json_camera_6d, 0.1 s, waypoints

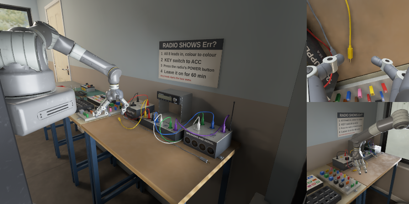R -257 78 1128, -1 96 29, -93 10 -35, 63, tips 0 -44 170, 30 125 157, 0 42 172, -30 124 157. Base. Camera 1323, 1 -96 -29
{"arm": {"position": [-0.257, 0.078, 1.128], "rotation": [0.364, 0.276, -0.889, -0.931, 0.096, -0.351], "gripper": 0.063, "thumb": [0.000, -0.044, 0.170], "index": [0.030, 0.125, 0.157], "middle": [0.000, 0.042, 0.172], "ring": [-0.030, 0.124, 0.157]}, "base": [0.000, 0.000, 0.000]}

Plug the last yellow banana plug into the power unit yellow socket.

{"arm": {"position": [-0.257, 0.079, 1.129], "rotation": [0.364, 0.276, -0.889, -0.931, 0.096, -0.352], "gripper": 0.063, "thumb": [0.000, -0.044, 0.170], "index": [0.030, 0.125, 0.156], "middle": [0.000, 0.042, 0.172], "ring": [-0.030, 0.125, 0.157]}, "base": [-0.001, 0.000, 0.000]}
